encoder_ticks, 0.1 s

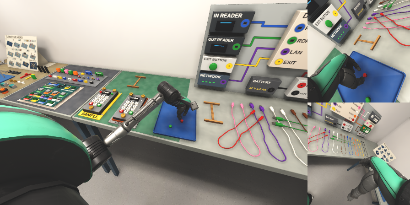R joints 118 106 -67 134 -89 103 -137, 289 -398 362, -1 1 -100, 94 -34 -1, 96, tips 15 -12 123, 21 106 124, 4 106 125, -13 107 122, -28 104 102. L joints 26 25 -19 103 25 -79 13, 539 177 46, 0 -1 -100, -98 21 0, 11, tips 15 -28 124, 16 -65 125, 6 -43 74, -10 -40 66, -22 -40 59. Torso joints 321. Base. Camera 96 47 505, 64 43 -64, 54 -84 -3
3389,3257,1284,3570,1036,3219,491,96,15,-12,123,21,106,124,4,106,125,-13,107,122,-28,104,102,2342,2328,1828,3225,2333,1150,2194,11,15,-28,124,16,-65,125,6,-43,74,-10,-40,66,-22,-40,59,321,0,0,2048

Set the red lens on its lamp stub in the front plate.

3390,3257,1284,3570,1036,3220,491,96,15,-12,123,21,106,124,4,106,125,-13,107,122,-28,104,102,2332,2327,1825,3222,2327,1164,2195,11,15,-29,124,15,-65,125,6,-43,74,-10,-40,66,-21,-40,59,321,0,0,2048
